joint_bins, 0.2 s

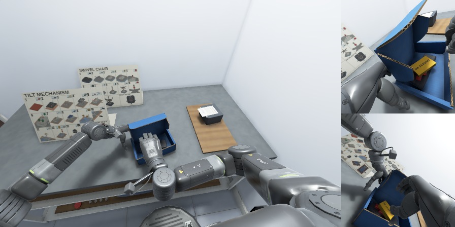R joints 40 23 -89 123 -33 -89 81, 389 17 923, 59 10 -81, 79 13 59, 44, tips 15 17 125, 21 76 126, 4 76 126, -13 77 121, -28 78 109. L joints 45 34 -57 85 64 -51 7, 506 96 832, -15 -21 -97, -82 57 0, 91, tips 15 6 124, 21 -100 125, 4 -99 126, -12 -100 122, -28 -99 105. Torso joints 347. Base. Head -14 45. Camera 75 -19 1441, 68 -17 -71, -24 -97 0

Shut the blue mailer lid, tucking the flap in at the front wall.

140 125 152 146 182 109 105 117 128 128 128 128 128 128 128 128 128 128 128 128 128 128 128 126 128 127 127 127 130 127 240 128 128 128 128 128 128 128 128 128 128 128 128 128 128 128 129 128 128 128 128 128
